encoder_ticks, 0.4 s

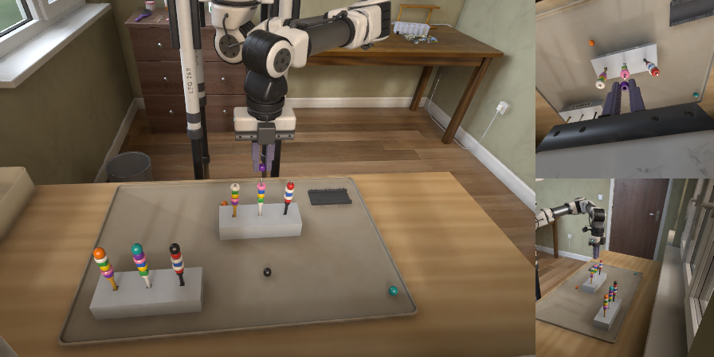R joints -66 105 83 118 -107 -89 -53, 659 34 972, 0 0 -100, 0 100 0, 15. Torso joints 615. Base. Camera 1180 -34 1366, -76 12 -63, 11 99 5
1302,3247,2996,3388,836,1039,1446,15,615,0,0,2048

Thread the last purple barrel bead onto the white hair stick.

1303,3226,3028,3403,869,1060,1438,0,615,0,0,2048
